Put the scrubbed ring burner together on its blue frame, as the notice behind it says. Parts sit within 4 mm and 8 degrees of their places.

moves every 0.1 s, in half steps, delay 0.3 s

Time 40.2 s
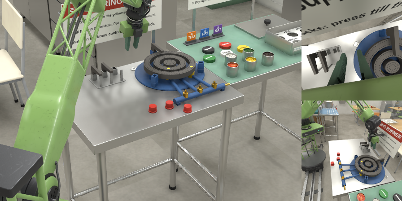C531 R479737734486596523586500551029e463617626

R438518456
R461516472
R481512488
hold
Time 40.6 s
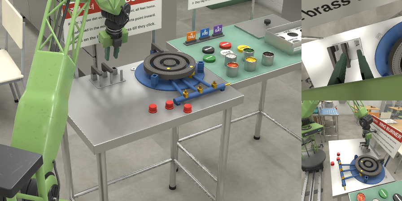C531 R460741720487597522586500551029e451606619

hold
hold
hold
hold
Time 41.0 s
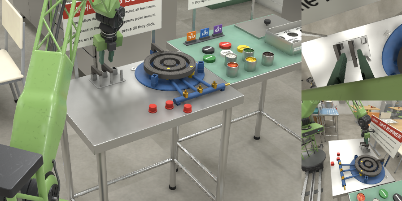C531 R457743717486597522586501551032e448605618

R502524501501500498500
R502548501
R500556503500500497500
R500544500501500498468
R500524500500500500500
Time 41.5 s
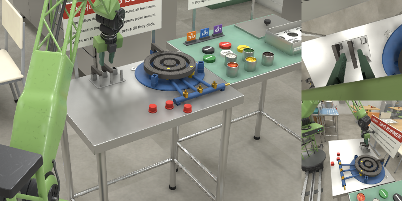C531 R457746717487597522586500551032e449606619

hold
R500502500
hold
hold
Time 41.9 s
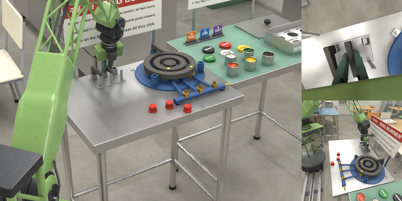C531 R457754717487597522586499551012e449611623

R500496500
R500478500
R502454501500502500500
R512426501501508498500
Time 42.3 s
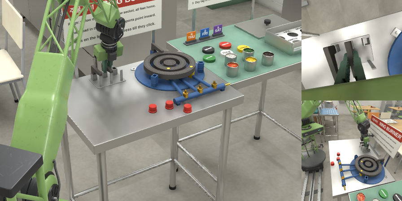C531 R457754717487597522586500551011e449611623

R528410507501516498500
R558418510500536500500
R589442516500556500500
R606468517500566500500
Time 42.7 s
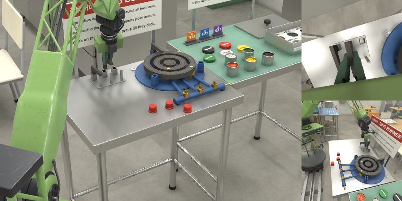C531 R459742718489597523588499547011e449606619

R610484518500568500500
R610498518500568500500
R610504518501570498500
R610506518501570498500
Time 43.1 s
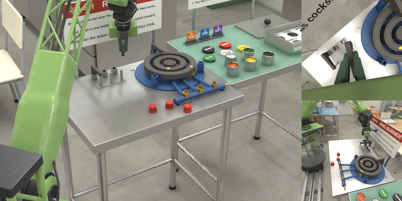C531 R478731721499597525600499507011e454602614

R613508518501570498500
R616508517501572498500
R617506516501574498500
R619508514500576500500
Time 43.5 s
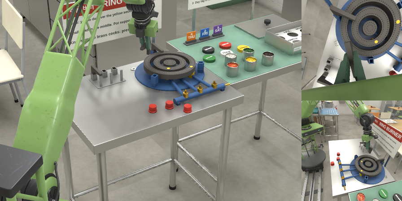C531 R502732725511597522590500456011e463608617

R621512514500578500500
R620514515501576498500
R606518514501568498500
R585520511501556498500
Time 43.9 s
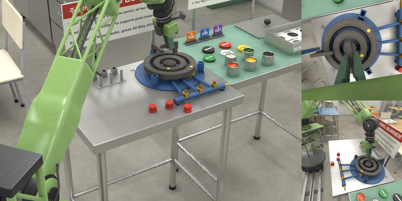C531 R528733728521597512552500415011e474619623

R556524506501538498500
R530522503501520498500
R512512501498508499500
hold
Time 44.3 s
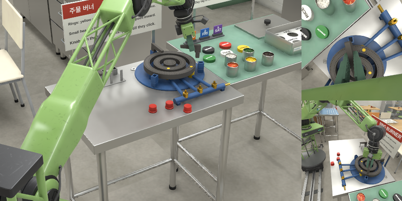C531 R551738731525597501505500400011e488639631

R500500500500500500500
hold
R500502500
R498512499
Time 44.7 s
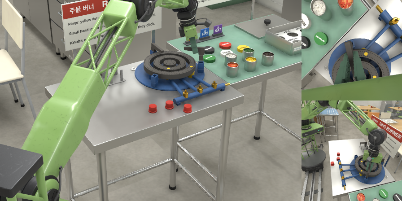C531 R552740731526597500501499400011e489642632

R498522499500498500500
R500528500
R500528500
R500528500
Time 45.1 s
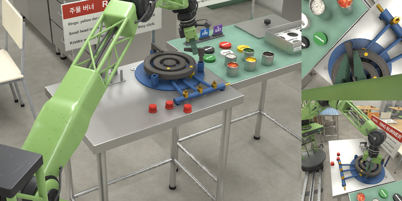C531 R552742731525597500501500400011e489642632

R500522500
R500512500
hold
hold
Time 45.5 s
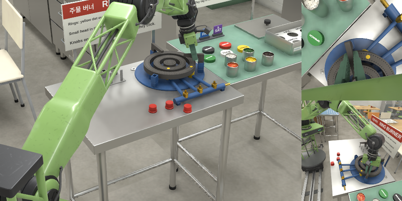C531 R552748731525597500502500400011e490645634

R500502500500500500515
hold
hold
hold
R500494500
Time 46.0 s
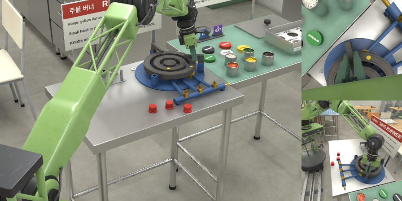C531 R552749731526597500502500400012e490645634

R498476499
R490456497500504503500
R463446492499512507500
R431452484500518513500
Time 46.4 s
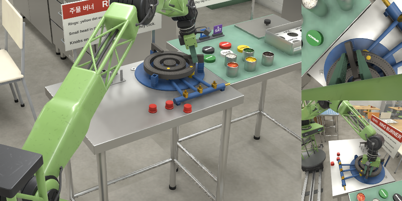C531 R552749731526597500502500400026e490645634

R398466478502526517500
R377480475504534521503
R370494475504536524500
R370500475506536525500
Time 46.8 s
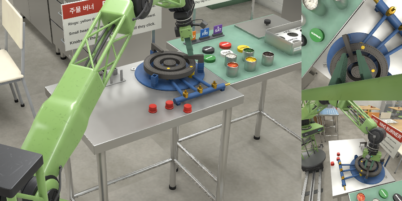C531 R544739729520598499494500400026e486638631

R369502476507538526500
R369502476509538525500
R369502476512536524500
R370502477513536523500
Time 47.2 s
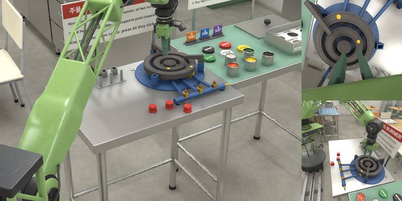C531 R517736724504600499468501405029e476624627

R371502480514536521500
R372502481515536520503
R374502480516536518500
R378504481516536518500
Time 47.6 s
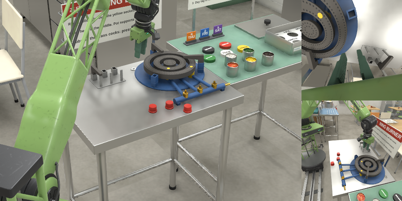C531 R489737718488599509443500418029e465612620

R388508484516532515500
R409514487516528512500
R438520492511518509500
R467522494505510504500
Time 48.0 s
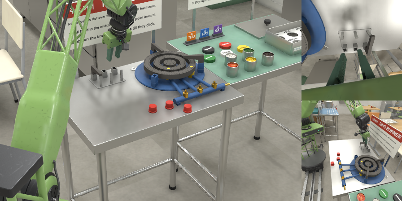C531 R461738714480595525423500436032e453601614

R487514497502504501500
R496504499
hold
hold
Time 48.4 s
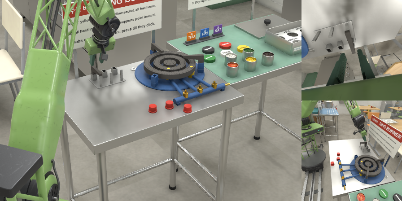C531 R447741712479591536414500449032e446598613

R499512502
R498528503
R498542503
R500546500
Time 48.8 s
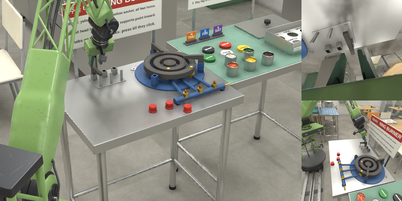C531 R446742712479591536414500449032e446599613

R500538500
R500528500499500502468
R500512500
hold
